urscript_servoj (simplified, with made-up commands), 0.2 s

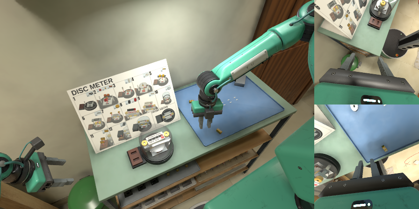R joints 113 33 -121 122 -70 63 100, 426 -107 84, -17 7 -98, -40 -92 0, 22. L joints 116 86 -113 107 -61 78 -65, 483 437 156, 6 -50 -86, -99 -13 0, 71. Torso joints 596. Base. Camera 109 242 763, 59 -26 -76, -48 -87 -7
right: servoj([1.9773, 0.5789, -2.1108, 2.1308, -1.2295, 1.0982, 1.7476])
right: rq_move(203)
left: servoj([2.0192, 1.5096, -1.9806, 1.8656, -1.0592, 1.3612, -1.1365])
left: rq_move(90)
set_torso([0.596])
set_base([0.000, 0.000, 0.0000])

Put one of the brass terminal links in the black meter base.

right: servoj([1.9832, 0.5993, -2.1255, 2.1678, -1.2853, 1.1166, 1.6605])
right: rq_move(202)
left: rq_move(91)
set_base([0.000, 0.000, -0.0002])
